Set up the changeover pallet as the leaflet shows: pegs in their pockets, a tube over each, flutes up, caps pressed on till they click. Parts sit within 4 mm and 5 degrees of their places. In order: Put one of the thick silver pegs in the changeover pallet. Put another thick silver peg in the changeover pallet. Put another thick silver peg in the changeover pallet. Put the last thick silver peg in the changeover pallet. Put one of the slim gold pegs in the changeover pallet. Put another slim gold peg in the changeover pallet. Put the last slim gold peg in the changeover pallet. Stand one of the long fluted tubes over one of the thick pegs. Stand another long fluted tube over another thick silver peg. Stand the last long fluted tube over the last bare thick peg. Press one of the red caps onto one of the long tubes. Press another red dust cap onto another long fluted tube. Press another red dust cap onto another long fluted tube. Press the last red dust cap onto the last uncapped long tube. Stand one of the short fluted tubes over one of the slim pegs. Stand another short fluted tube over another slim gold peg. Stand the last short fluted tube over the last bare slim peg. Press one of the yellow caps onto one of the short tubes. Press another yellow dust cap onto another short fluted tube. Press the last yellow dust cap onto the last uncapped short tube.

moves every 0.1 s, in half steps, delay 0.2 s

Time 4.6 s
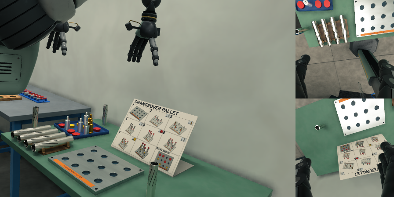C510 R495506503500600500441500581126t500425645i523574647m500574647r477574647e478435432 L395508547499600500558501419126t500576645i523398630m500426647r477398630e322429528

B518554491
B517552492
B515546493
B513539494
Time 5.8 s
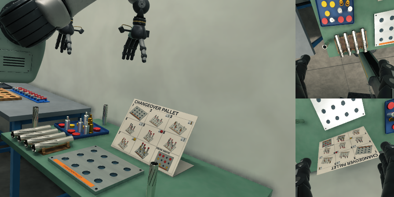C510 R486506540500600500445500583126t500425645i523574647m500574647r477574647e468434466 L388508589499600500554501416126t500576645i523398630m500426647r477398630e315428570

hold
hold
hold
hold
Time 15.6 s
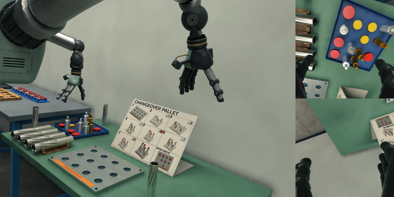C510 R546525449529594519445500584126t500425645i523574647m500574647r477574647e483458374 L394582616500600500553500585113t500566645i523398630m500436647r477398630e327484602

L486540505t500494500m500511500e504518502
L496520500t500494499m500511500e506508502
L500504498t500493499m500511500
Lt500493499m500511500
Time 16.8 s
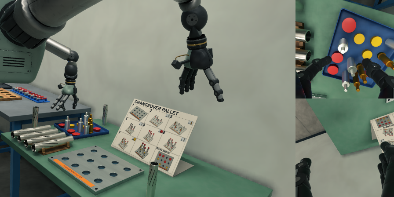C510 R546525449529594519445500584126t500425645i523574647m500574647r477574647e484457374 L388594620500600500552500585055t500540645i523398630m500468647r477398630e326489602

Lt500498500i500499499m500500499r500499499
L498508496t500495500m500496500
L500526494
L501544492
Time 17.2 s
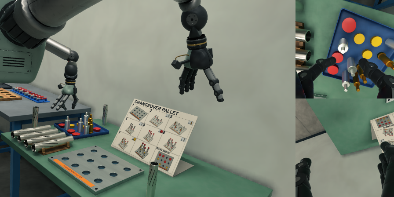C510 R546525449529594519445500584126t500425645i523574647m500574647r477574647e484457374 L388594620500600500552500585043t500535645i523399630m500475645r477399630e326489602

L501554492i500498498r500498498e526520506
L500554494500500500500e524520506
L498552496e526518506
L498546498
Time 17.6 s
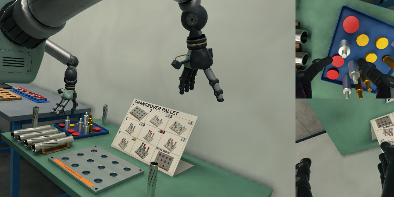C510 R546525449529594519445500584126t500425645i523574647m500574647r477574647e484457374 L389605618499600500552501585046t500533645i523399631m500469646r477399631e331492603

L498536498
L498524498t500497500i500498498m500503500r500498498
L498512498t500493500m500506500
Lt500490500m500509500
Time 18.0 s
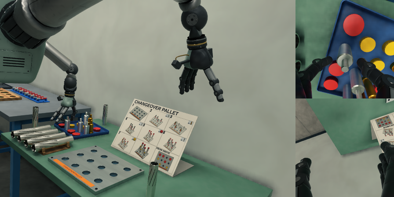C510 R546525449529594519445500584126t500425645i523574647m500574647r477574647e483457374 L389614618500600500552501585046t500533645i523399631m500469646r477399631e334495604

Lt500488500i500498498m500511500r500498498
Lt500497499m500504499
Lt500489496i500501500m500517494r500501500
Lt500479491i500503502m500532485r500503502
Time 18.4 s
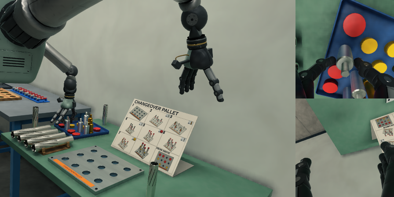C510 R546525449529594519445500584126t500425645i523574647m500574647r477574647e483457374 L389615618500600500552500585029t500524645i523400631m500477647r477400631e335495604

Lt500472486i500505504m500540477r500505504
Lt500473487i500504503m500539478r500504503
L502486496t500471487i500503502m500540478r500503502
L504466494t500472487i500502502m500540477r500502502
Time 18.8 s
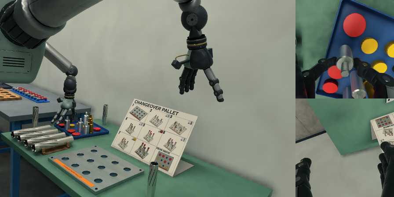C510 R546525449529594519445500584126t500425645i523574647m500574647r477574647e484457374 L389615618500600500552500585025t500522644i523407637m500480645r477407637e335495604

L517454479
L539452455
L556460436i500501500r500501500
L567470423i500502501r500502501
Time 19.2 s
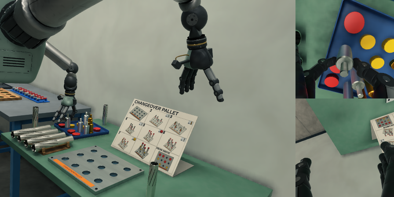C510 R546525449529594519445500584126t500425645i523574647m500574647r477574647e483457374 L391609615500600500552500585024t500521644i523411640m500480645r477411640e334493604

L571478417i500504502r500504502e571492511
L571482419i500505503r500505503
L573484417
L571490417i500504502r500504502
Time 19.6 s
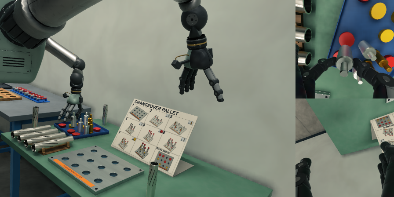C510 R547525449529594519445500584126t500425645i523574647m500574647r477574647e484457374 L406603598499600500552500585024t500521644i523414641m500480645r477414641e347492606

L569494417
L571496417e598504490
L571498417i500502501m500541477r500502501e599504483
L573498417500500498500e601508475
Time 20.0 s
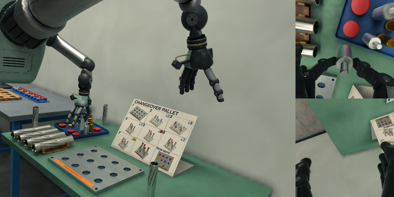C510 R546525449529594519445500584126t500425645i523574647m500574647r477574647e483457374 L422601581499600500552501585024t500521644i523418644m500480645r477418644e367493605

L571498415e600514467
L569496417e598510462
L569496417
L569498419
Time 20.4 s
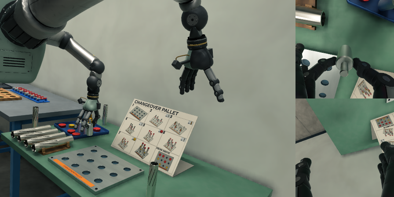C510 R547525449529594519445500584126t500425645i523574647m500574647r477574647e483457374 L438601562499600500552500585024t500521644i523420644m500480645r477420644e389495598

L569498419
L571498417
L571498419500500498500
L569496419e575504427
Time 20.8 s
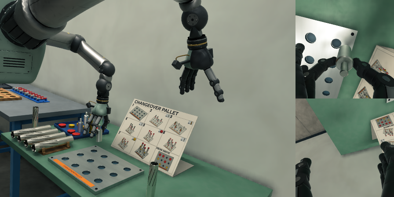C510 R547525449529594519445500584126t500425645i523574647m500574647r477574647e483457374 L454601544499600500552501585024t500521644i523420644m500480645r477420644e408498586

L567496419e569502423
L569496419e567506415
L569498419e558510412
L569496419e556508404
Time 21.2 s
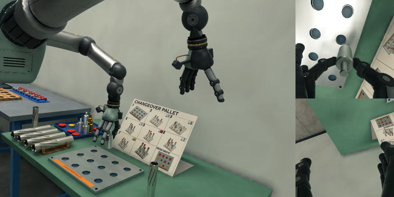C510 R547525448529594519445500584126t500425645i523574647m500574647r477574647e483457374 L470601526499600500552500585024t500521644i523420644m500480645r477420644e424499569

L567498421e548506401
L563502424e545508393
L548510441
L524522468
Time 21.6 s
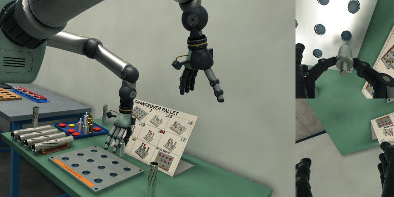C510 R547525448529594519445500584126t500425645i523574647m500574647r477574647e483457374 L485601509499600500552501585024t500521644i523420644m500480645r477420644e435501547

L507522489
L498510500
L496500502
L496498500500500498500
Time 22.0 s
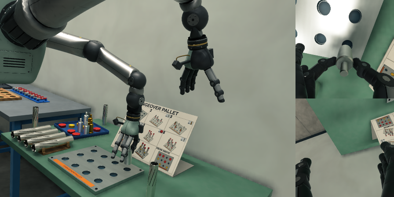C510 R547525448529594519445500584126t500425645i523574647m500574647r477574647e483457374 L491606502499600500552501585024t500521644i523420644m500480645r477420644e436504539

hold
hold
L498510506498500504500
L501524510498500506500
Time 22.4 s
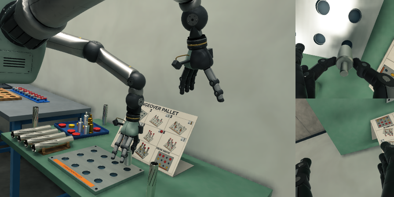C510 R547525448529594519445500584126t500425645i523574647m500574647r477574647e483457374 L491606502500600500552500585024t500521644i523420644m500480645r477420644e436504539

L501526508498500506500
L498520506498500504500
L496518504
L496514502
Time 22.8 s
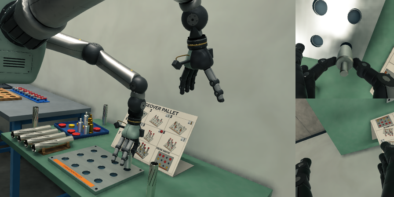C510 R547525449529594519445500584126t500425645i523574647m500574647r477574647e483457374 L492611503495600499552504585024t500521644i523420644m500480645r477420644e436508535

L496512500
L496512500
hold
hold
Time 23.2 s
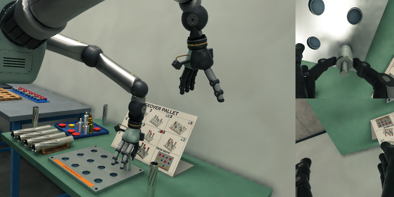C510 R547525448529594519445500584126t500425645i523574647m500574647r477574647e483457374 L492615504495600498552504585024t500521644i523420644m500480645r477420644e436510533

hold
Lt500486495m500523491
Lt500501500m500501500
Lm500500501
Lm500499500
Lt500500499
L496494500t500501500m500500499
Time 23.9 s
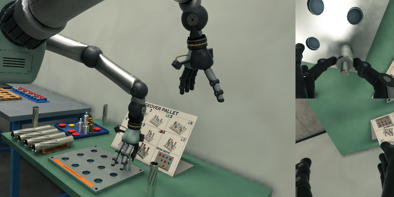C510 R547525448529594519445500584126t500425645i523574647m500574647r477574647e483457374 L492615504495600498552504585028t500524644i523420644m500478646r477420644e436510533

L494476502t500505500i500499499m500496499r500499499
L493458509t500509501i500488493m500492500r500488493
L482446525i500484490r500484490
L473440546t500505501i500485490m500496501r500485490
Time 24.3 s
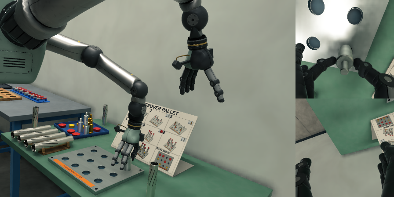C510 R547525448529594519445500584126t500425645i523574647m500574647r477574647e483457374 L492612504495600498552504585033t500526644i523419644m500475645r477419644e436507536

L464442566i500488491r500488491e485446577
L455448577e475442584
L451452583i500495496r500495496e464454587
L451456583500500500500e465450578
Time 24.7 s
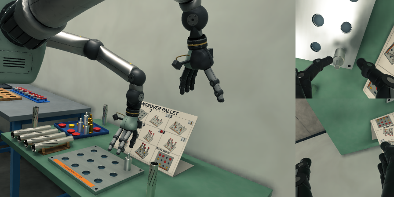C510 R547525449529594519445500584126t500425645i523574647m500574647r477574647e483457374 L486600515496600499552503585045t500532645i523401632m500470646r477401632e432496555

L451462585e459448571
L449470585i500499499r500499499
L448476590
L448482592500498500500
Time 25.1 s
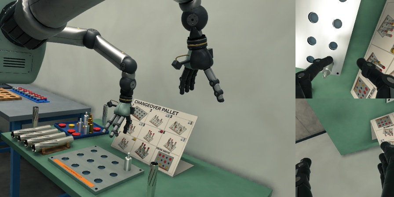C510 R547525448529594519445500584126t500425645i523574647m500574647r477574647e483458374 L475591533496600499552503585045t500532645i523398630m500470646r477398630e422486572

L446490594
L448496592
L446498592e439488548
L446498592e441484542
